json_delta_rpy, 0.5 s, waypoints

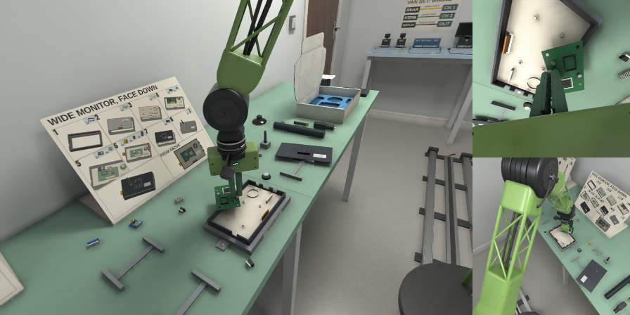R 810 -43 844, 0 -1 -100, 98 18 0, 5. Base. Camera 762 425 1246, 7 -85 -52, -100 -4 -8

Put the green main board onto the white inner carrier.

{"arm": {"position": {"x": -34.2, "y": 47.3, "z": -0.6}, "rotation": {"roll": 0.3, "pitch": -0.2, "yaw": -39.2}, "grip": 0.00}}
